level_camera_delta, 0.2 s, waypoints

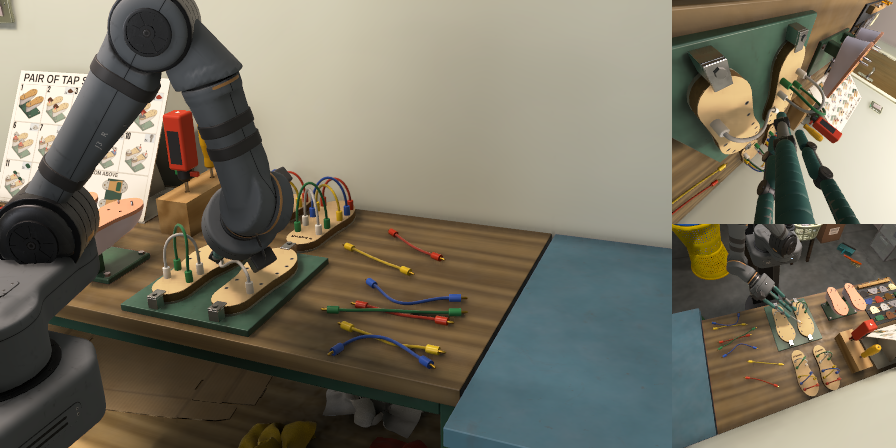R -206 507 1166, -30 52 80, -96 -17 -24, 36. Base. Camera 598, -2 39 92, 100 6 0

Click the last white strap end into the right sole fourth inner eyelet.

R498517503496515523501 B500499500
